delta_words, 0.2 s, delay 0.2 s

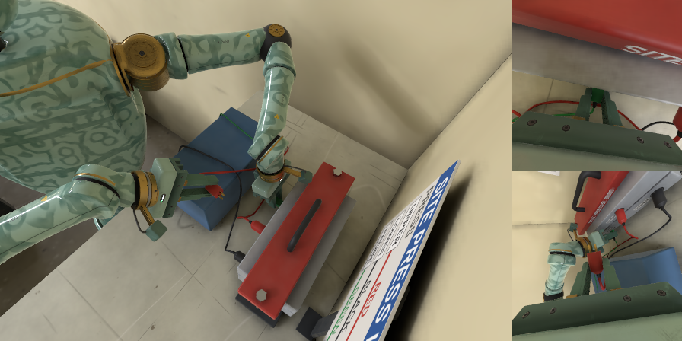R -80 513 291, 78 51 36, -37 84 -40, 22. L 77 688 353, 16 98 -10, -56 1 -83, 19. Base. Camera 742, 3 84 54, 100 -3 0

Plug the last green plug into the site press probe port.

R right 0 tipaway 0 close 22 L right 9 near 6 tipaway 0 close 18 B500500500
